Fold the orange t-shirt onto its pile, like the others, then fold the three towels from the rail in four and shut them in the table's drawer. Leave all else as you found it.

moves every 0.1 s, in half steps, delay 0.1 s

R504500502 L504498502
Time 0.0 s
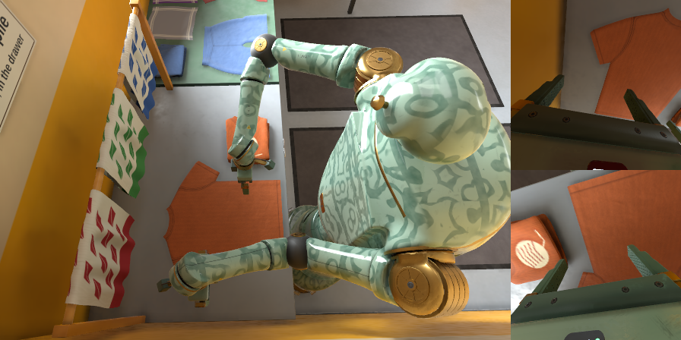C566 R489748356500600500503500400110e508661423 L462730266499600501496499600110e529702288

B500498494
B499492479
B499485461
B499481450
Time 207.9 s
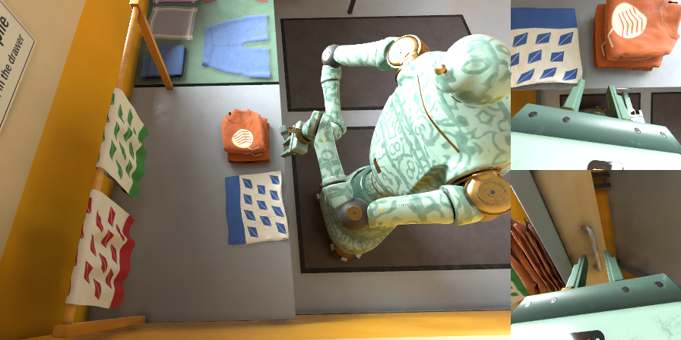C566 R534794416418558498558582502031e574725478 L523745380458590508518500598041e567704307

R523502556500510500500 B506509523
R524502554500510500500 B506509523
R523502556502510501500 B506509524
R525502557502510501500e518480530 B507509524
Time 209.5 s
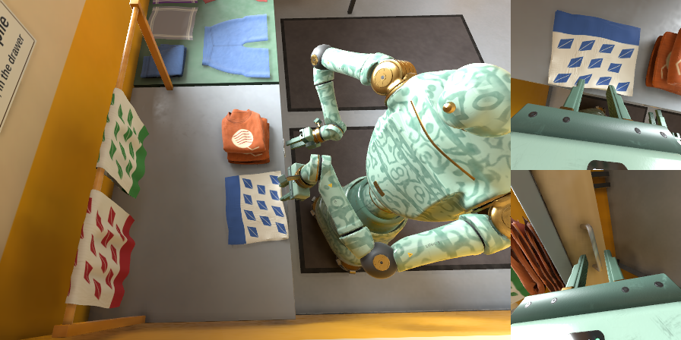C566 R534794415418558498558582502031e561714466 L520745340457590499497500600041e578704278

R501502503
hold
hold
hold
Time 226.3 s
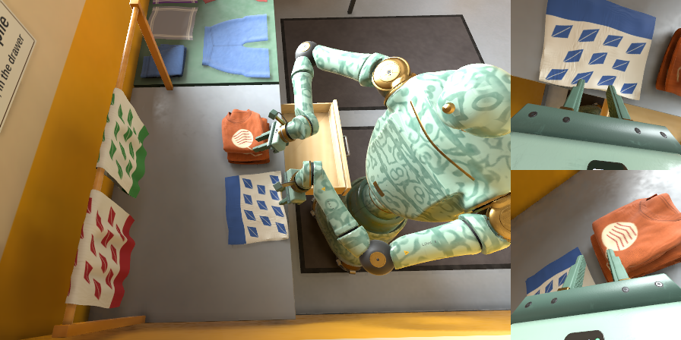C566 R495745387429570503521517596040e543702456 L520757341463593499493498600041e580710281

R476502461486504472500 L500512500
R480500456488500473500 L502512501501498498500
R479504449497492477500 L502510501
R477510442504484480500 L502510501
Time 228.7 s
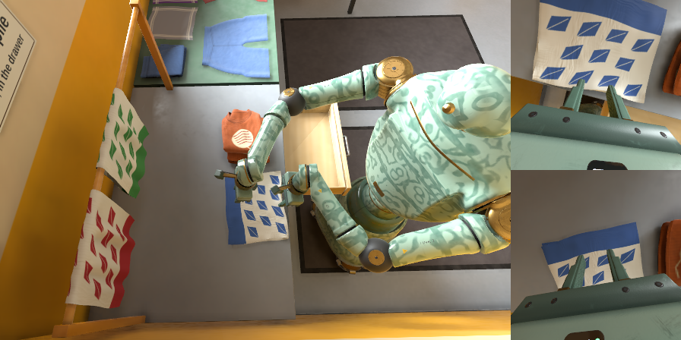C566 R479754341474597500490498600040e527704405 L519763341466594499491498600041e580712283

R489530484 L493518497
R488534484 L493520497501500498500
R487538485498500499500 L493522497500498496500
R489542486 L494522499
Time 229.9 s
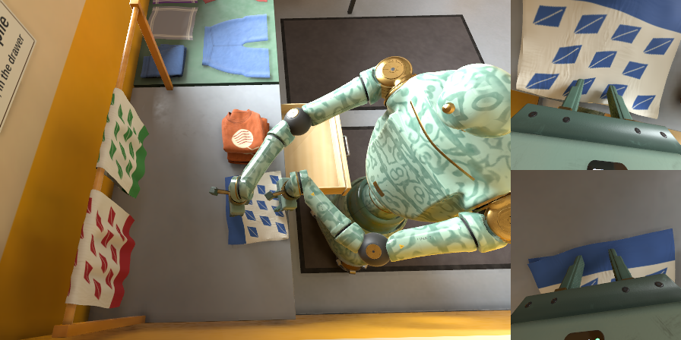C566 R473776336476597500490498599046e532711390 L516775340468595499490498599044e582717287

hold
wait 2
R500502500
R500506500 L500504500
R500508500 L500506500
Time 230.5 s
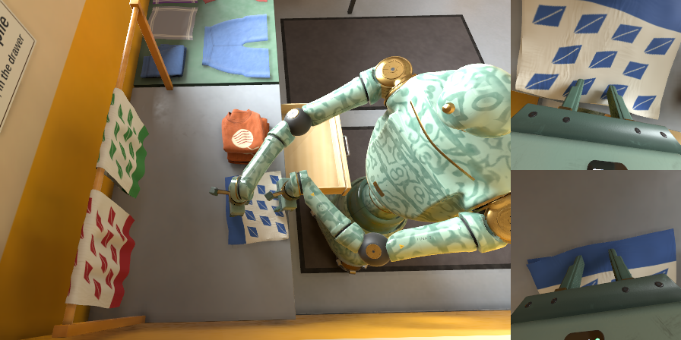C566 R473776336476597499490498599046e532711390 L516775340468595499490498599044e582717287

R498508499 L499508502
R498508499 L497508501
R498508499500500500497 L498508499
R499510502 L498508499
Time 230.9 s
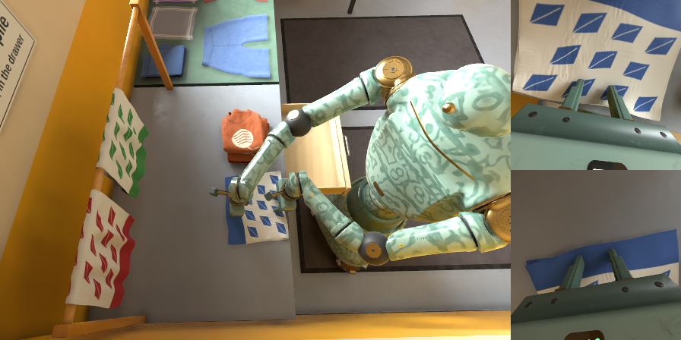C566 R473777335476597499490498599043e533711389 L516776340468595499490498599044e582717288

R499510502 L498508499
L498510499
hold
hold
R499510502500500500503
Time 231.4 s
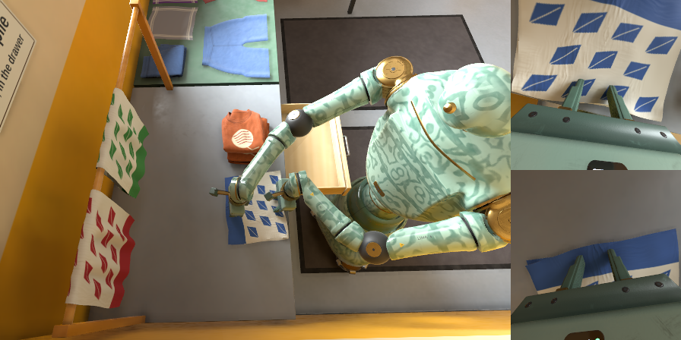C566 R473777335475597499490499599043e533711389 L516776340468595499490498599044e582717289

hold
hold
R499510502503500499497
hold
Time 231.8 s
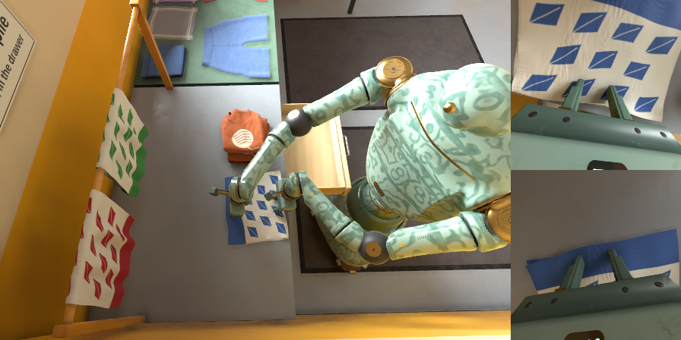C566 R473777335475597498490499599045e533711389 L516776340468595498490498599044e582717289

hold
R499510502500500500500
hold
hold
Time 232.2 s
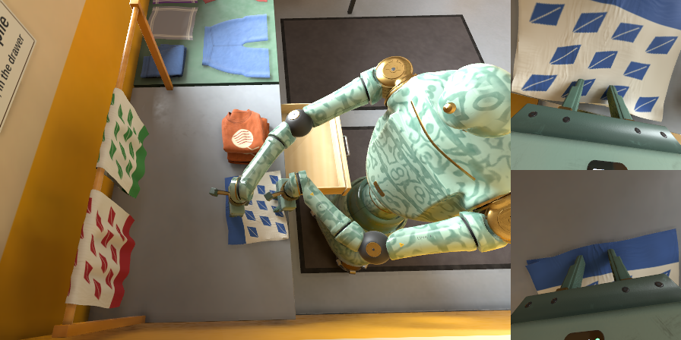C566 R473777335475597498490499599043e533711389 L516776340468595498490498599044e582717289

R499510502502500501495 L498510499503500499494
hold
R498512504
hold
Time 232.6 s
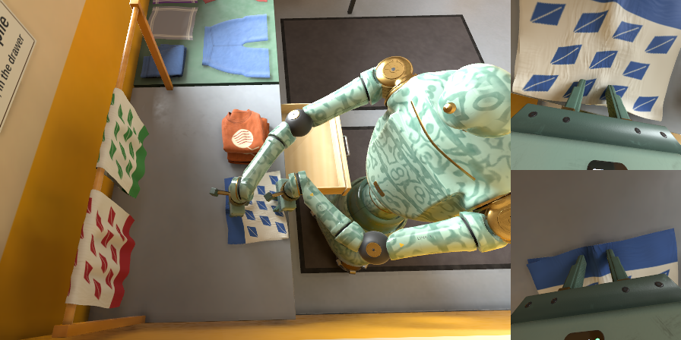C566 R473777335475597499490499599038e533711390 L515776340469595499490498599038e582717289

R498510504501500498493 L500508500500500500493
hold
R498512504502500501493 L499510502500500500494
hold
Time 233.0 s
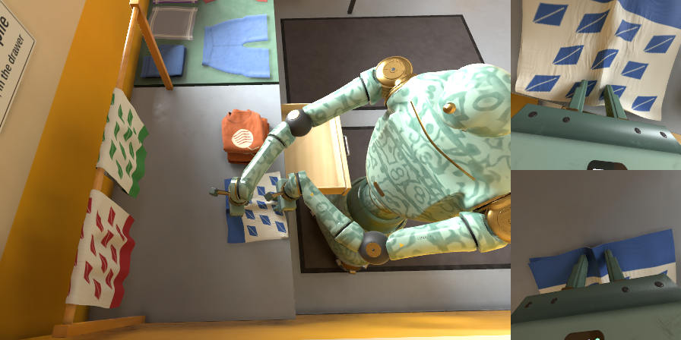C566 R473777335475597498489499599025e533711390 L515776340468595498490498599026e582717289

R499510502503500499494 L500508500503500499493
hold
R498512504500500500493 L498510499501500498493
hold
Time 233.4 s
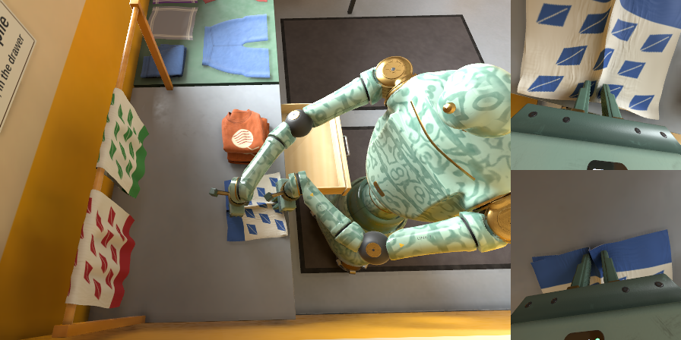C566 R473777335476597499489499599014e533711389 L515776340468595499490498599014e582717289

R498510504500502500494 L500510500500500500494
hold
hold
R498512504
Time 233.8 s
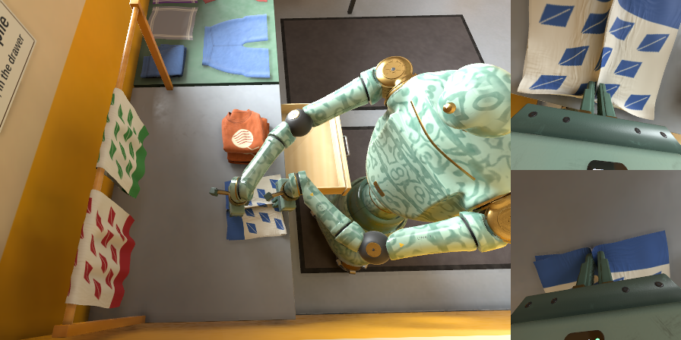C566 R473777335475597498490499599008e533711390 L515776340468595499490498599007e582717289

hold
hold
R499510502
hold
R499512502
hold
hold
hold
R498510504
hold
hold
R499512502
hold
hold
hold
R499510502
hold
hold
R498512504
hold
hold
R499510502
hold
R499512502
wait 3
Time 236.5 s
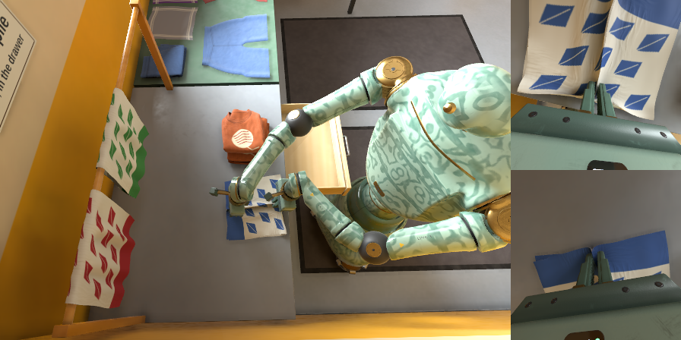C566 R473777335475597498490499599008e533711390 L515776340468595499490498599007e582717288

hold
hold
hold
R499510502
hold
hold
R499512502
hold
hold
hold
R499510502
hold
R499512502
hold
hold
hold
hold
R499510502
hold
R499512502
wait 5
R499500502 L498502499
R498490504503500499500 L498490499
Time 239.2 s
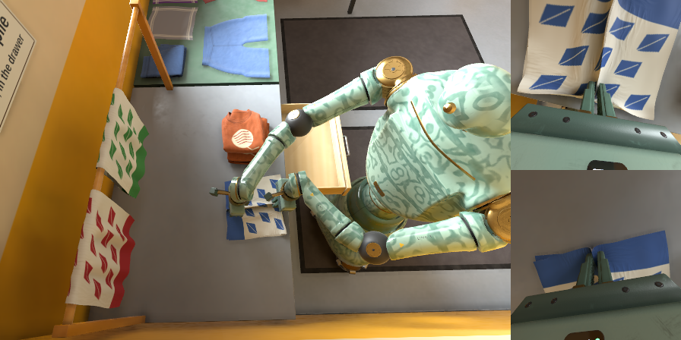C566 R473777335475597498490499599008e532711390 L515776340468595499490498599007e582717288

R497480501 L500478500500500500495
R500470500 L503470499
R502464501 L502466501
R500462500 L499464502
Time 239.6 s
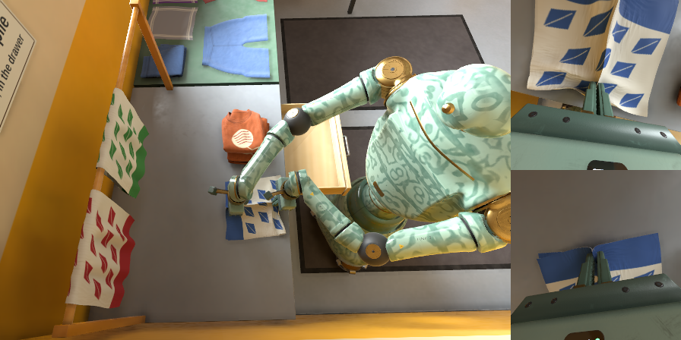C566 R472771335476597499490498599007e531709391 L515771340468595499490497599003e581715287

R500462500 L499460502
R501458498 L500458500501500498500
R500454500 L500456500
R500454500 L502456501
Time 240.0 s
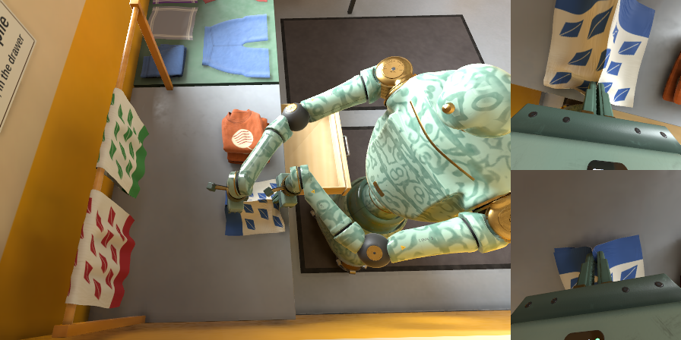C566 R472762335475597499490498599007e529705393 L515762340469595500490497599003e579711286

R500456500 L502454501
R500454500 L500454500
R500456500501498498500 L500456500
R500456500 L502458501
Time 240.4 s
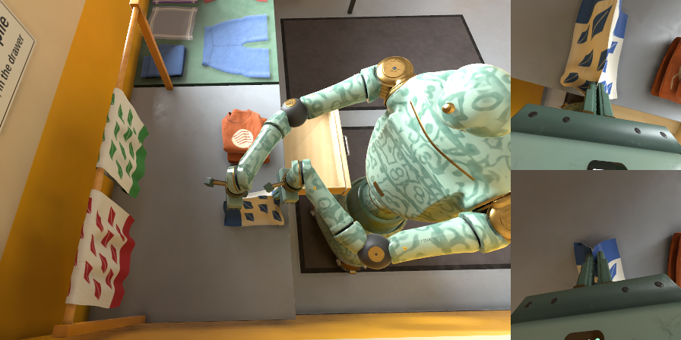C566 R472752335476597499490498599007e528701394 L515751340469595500490497599003e577706284

R502460501 L500458500
R500462500 L500462500
R500466500 L502466501
R501468498 L502470501
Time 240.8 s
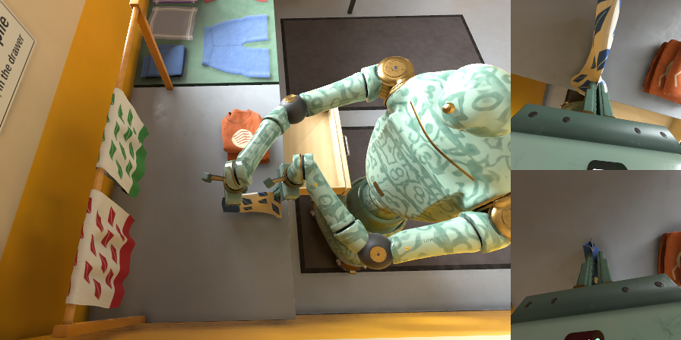C566 R472742335476597499489498599007e527697394 L515741340469595500490497599003e576701284

R500472500 L500472500499500497500
R502478501 L499478502
L502488501500500500500
R500498500 L502498501
